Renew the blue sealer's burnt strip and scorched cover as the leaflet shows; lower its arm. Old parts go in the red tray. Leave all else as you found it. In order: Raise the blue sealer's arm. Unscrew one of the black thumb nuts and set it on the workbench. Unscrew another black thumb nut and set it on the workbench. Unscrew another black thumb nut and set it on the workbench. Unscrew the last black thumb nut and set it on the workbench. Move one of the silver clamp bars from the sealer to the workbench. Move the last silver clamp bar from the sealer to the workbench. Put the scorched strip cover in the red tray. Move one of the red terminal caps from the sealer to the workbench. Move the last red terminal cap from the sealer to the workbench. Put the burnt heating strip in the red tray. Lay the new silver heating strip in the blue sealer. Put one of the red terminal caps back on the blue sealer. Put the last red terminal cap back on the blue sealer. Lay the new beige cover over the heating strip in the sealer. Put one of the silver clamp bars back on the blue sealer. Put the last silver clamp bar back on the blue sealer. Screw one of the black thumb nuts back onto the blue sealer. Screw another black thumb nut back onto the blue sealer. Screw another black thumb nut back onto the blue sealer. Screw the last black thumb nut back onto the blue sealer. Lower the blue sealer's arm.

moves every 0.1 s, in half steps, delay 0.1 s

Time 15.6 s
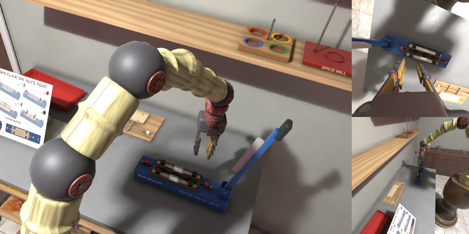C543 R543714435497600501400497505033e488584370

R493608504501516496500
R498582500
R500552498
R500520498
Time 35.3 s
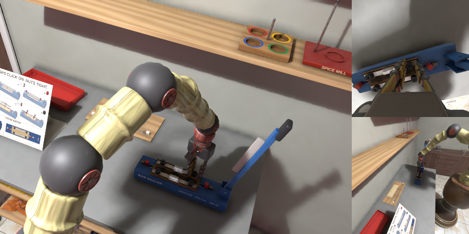C543 R542746437500600500574500433027e494601381

R500496498500628500500
R500496498500628500500
R500498498500628500500
R498498499500630500500
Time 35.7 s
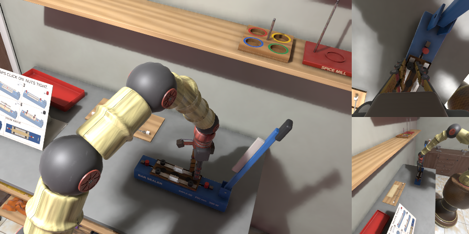C543 R542746437500600500483500401027e494601381

R498496499500630500500
R498496499500628500482
R500496500500616500500
R500496498500600500500
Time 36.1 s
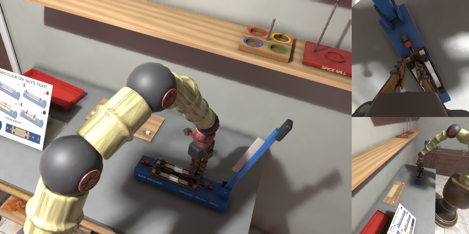C543 R542746437500600500419500442027e494601381

R500496498500562500500
hold
R500496502501504498500
hold
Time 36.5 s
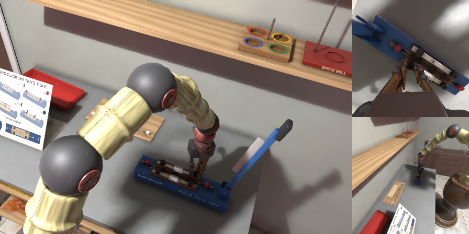C543 R542746436499600500403499475020e495601381

hold
hold
hold
R502496501502448500500
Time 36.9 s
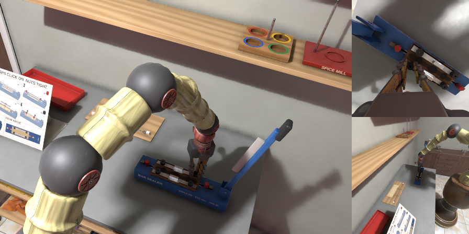C543 R542746436499600500403499475019e494601381

R502496501502398500500
R500496502502370500500
R500496502502370500500
R500496500502370500500
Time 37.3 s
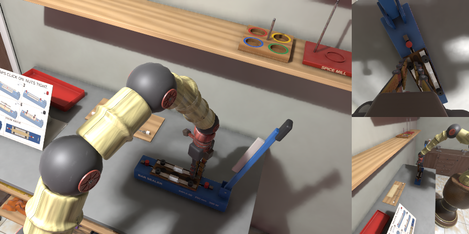C543 R542746436500600500447499415019e494601381

R500496500502368500500
R500496498502370500500
R498496499502370500500
R500496498500370500500
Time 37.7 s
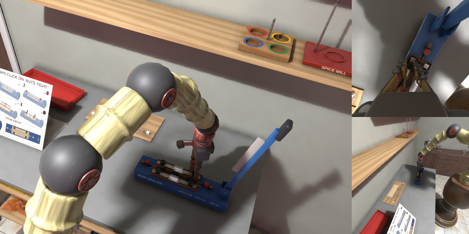C543 R542746437500600500533500406019e494601381

R499496496500370500500
R499496496500372500500
R499496496500372500500
R501496494500372500500
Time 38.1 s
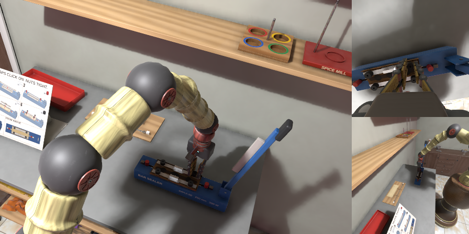C543 R542746437500600500590500456019e494601381

R501496494500370500500
R503496493498370500500
R503496493498370500500
R505496495500372498500
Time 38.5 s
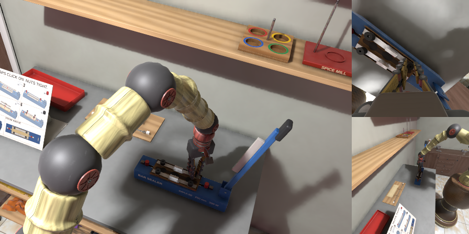C543 R542746437500600501590500543019e494601380

R505496495500372498500
R505496495500370498500
R505496497500372498500
R505496497500382498500
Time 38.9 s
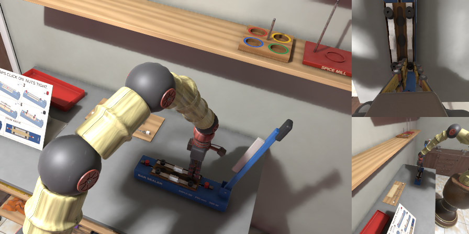C543 R541746437499600500523500597019e494601381

R505494497500400498500
R506492499501438498500
R506490499
R506490499
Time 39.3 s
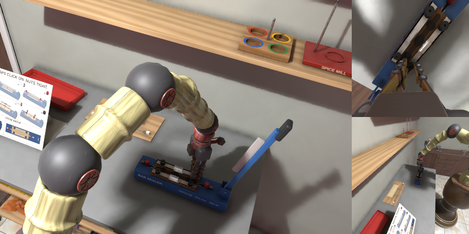C543 R541745437499600500466500594019e494601380

hold
hold
R506478499
R506466501500506498500
R510462506500532498500
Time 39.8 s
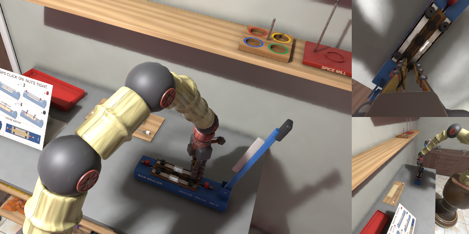C543 R541744437499600500466500594019e494600380

R507476511500564500500
R511488520500594500500
R512494524500612500500
R512498526500620500500
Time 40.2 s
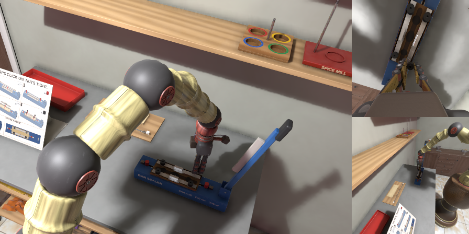C543 R544739439500600500504500600019e493599380

R514496525502620500500
R514496523500620500500
R514496523500622500500
R512496526500622500500
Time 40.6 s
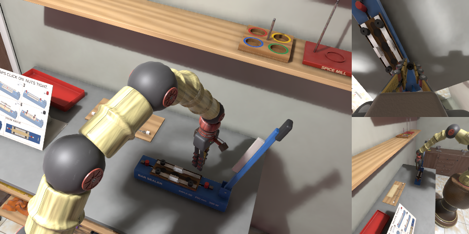C543 R547739444500600500576500565019e495602383

R512498526502622500500
R512506526502622500500
R514520523500618500500
R511554520500598500500
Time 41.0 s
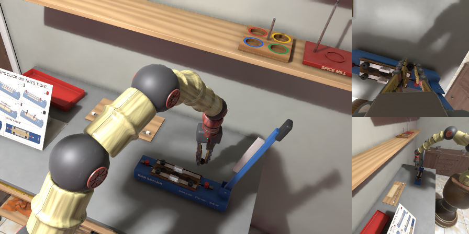C543 R550740450500600500599500486019e497606385

R508586515500572500500
R501602506502540500500
R500592500501518498510
R499566496501504498509
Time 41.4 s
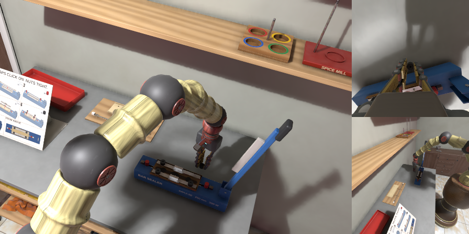C543 R552757453499600500577500437019e502620392

R497538497
R500512498
hold
hold
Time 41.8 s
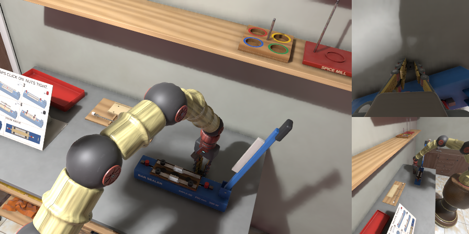C543 R552765453500600500577500436028e503623394

hold
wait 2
R498480499
R498458499
R498418500
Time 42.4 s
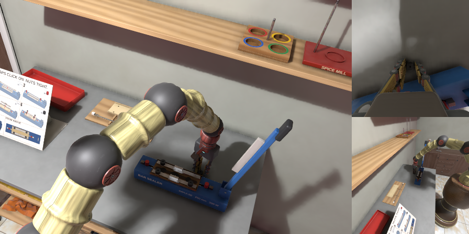C543 R552763453500600500577500436028e502621393

R497394495500508500505
R492388485500538500500
R485408471499572502500
R481444461499600502500
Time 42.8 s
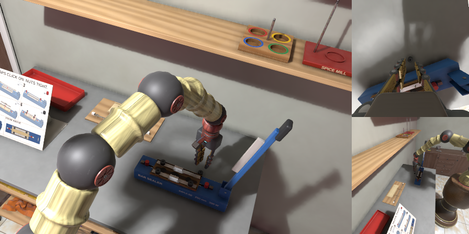C543 R551746452501600501571500429029e499611388

R477474456498616500500
R477494454498622500500
R477496454500622500500
R477496454500622502500
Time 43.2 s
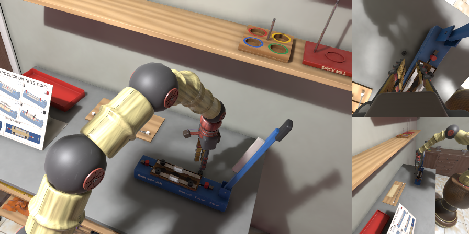C543 R547739444500600500503500400033e495602382

R474496453500624502500
R477494454500624500500
R476498452498622500500
R477496454498622500500
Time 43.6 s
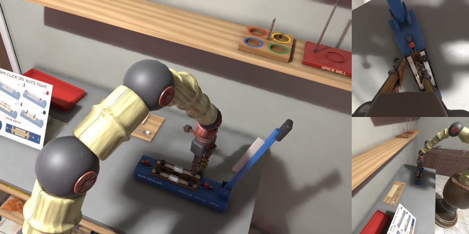C543 R543739435500600501427501432033e492597377

R477498456500618500500
R481498463500598500500
R485496473500572500500
R492496485500540500500
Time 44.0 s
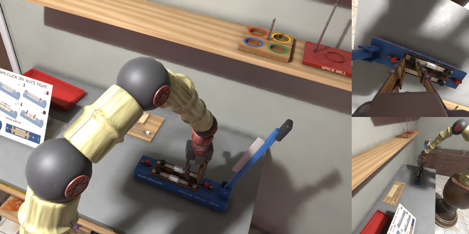C543 R538739426500600501400500510033e490593372

R497496495498516500500
R497498497
hold
hold
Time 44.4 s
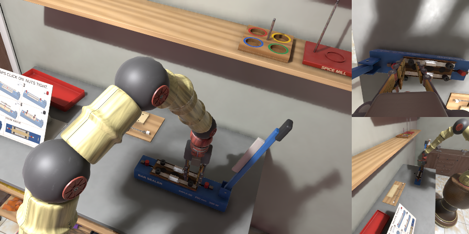C543 R538739425500600500402500522033e490593372

hold
hold
R496510499
R496524499502500500476
R495534497
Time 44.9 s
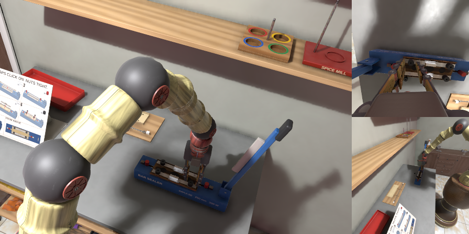C543 R537741425500600500402500521033e490593373

R498528499
R498516499500500500500
hold
hold
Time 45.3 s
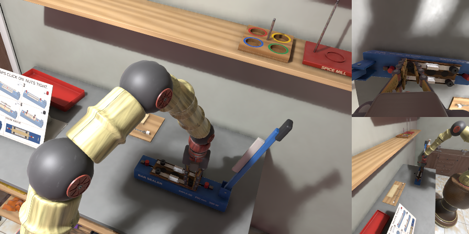C543 R537746425500600500402500522020e492596375

hold
hold
R500498498500450500500
R500498498500400500500
